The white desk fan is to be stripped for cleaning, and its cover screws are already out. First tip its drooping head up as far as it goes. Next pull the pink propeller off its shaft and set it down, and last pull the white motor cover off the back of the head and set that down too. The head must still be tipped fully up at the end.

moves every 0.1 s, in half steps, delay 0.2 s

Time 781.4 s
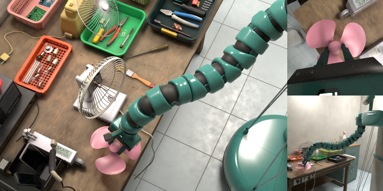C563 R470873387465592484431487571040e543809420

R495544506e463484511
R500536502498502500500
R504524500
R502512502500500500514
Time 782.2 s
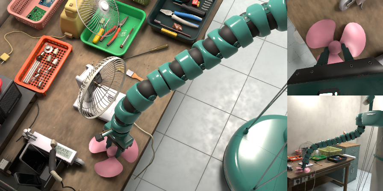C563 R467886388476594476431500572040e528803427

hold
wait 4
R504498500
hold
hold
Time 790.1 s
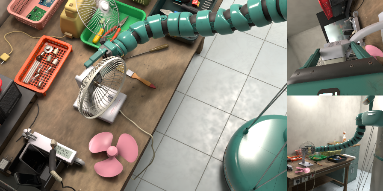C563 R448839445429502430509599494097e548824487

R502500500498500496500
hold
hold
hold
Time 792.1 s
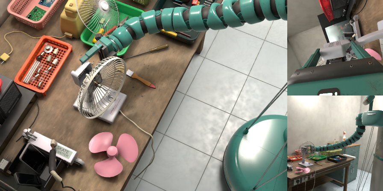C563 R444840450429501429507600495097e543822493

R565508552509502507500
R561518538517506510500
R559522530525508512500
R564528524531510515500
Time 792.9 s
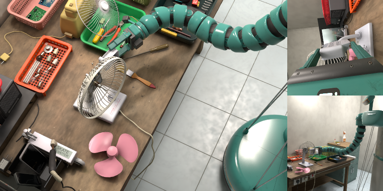C563 R467846470423510437498599517097e568840485

R579540517548516523500
R575538515548516523500
R575538511548516523500
R573532511548516523500
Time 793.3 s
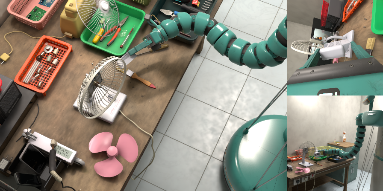C563 R483855475415517450489587549097e585849474

R572532507548516521500
R568526506550516523500
R568526502550516523500
R566524502548518523500
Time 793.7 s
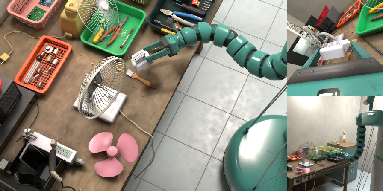C563 R500863479407518469485558580097e604855464

R564520500548518523500
R560522498548518521500
R552524499548518521500
R539538496533512515500
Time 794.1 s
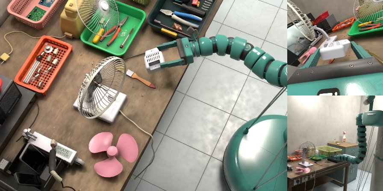C563 R514868480402511486489524596097e621858454

R522552496513504507500
R510552499504500502500
R504546500
R502534500
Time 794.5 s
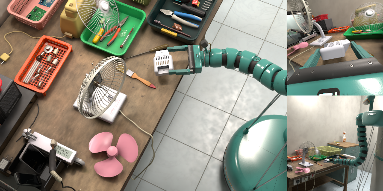C563 R522874479400502496496501600097e626860445

R502522498500500498513
R502512496
hold
hold
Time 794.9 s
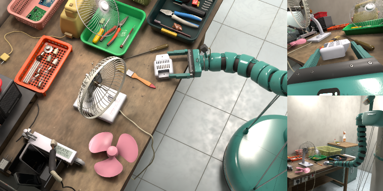C563 R523883480400502497497500600097e625862446

hold
hold
hold
hold
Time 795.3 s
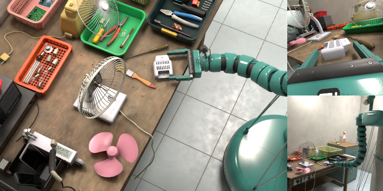C563 R523884479400502497497500600110e625863446

R500500498
R498502498
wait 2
R502498498
hold
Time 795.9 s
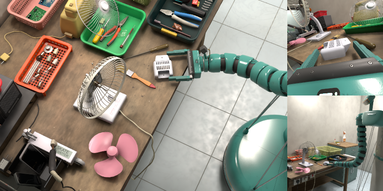C563 R522884479400503496496500600110e624863446

R508494499
R526480500
R542466500500500498500
R548450501501500488500
R546436502502500480500
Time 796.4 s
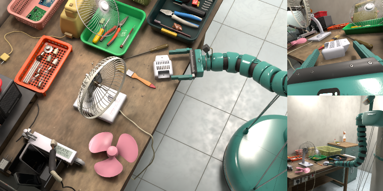C563 R526882479400503496496500600110e626862445

R540434500502500480500
R530440501502500484500
R516464502501502490500
R506486501
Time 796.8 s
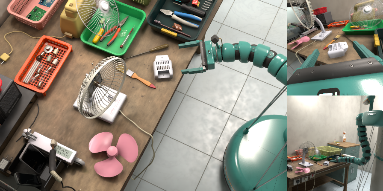C563 R535870479402517495495499600110e640856447

hold
hold
hold
hold
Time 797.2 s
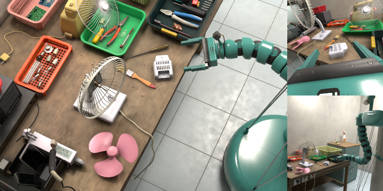C563 R536867480402520496496500600110e643853448

hold
hold
hold
hold
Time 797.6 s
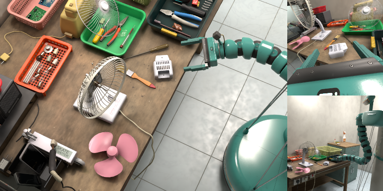C563 R536867480402520496496500600110e643853448

hold
hold
hold
hold
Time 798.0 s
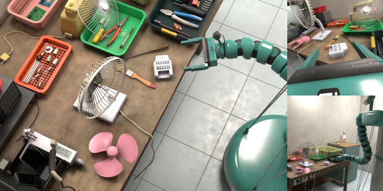C563 R536867480402520496496500600110e643853448

done
